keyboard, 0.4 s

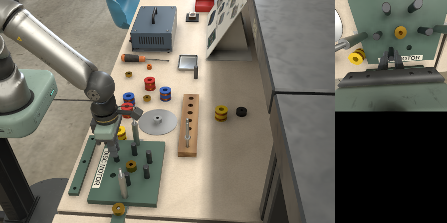R -181 721 707, 4 100 -1, -10 0 -100, 15. Camera 782, -3 64 77, 100 4 0

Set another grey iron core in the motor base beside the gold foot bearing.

> f1 s1 x15
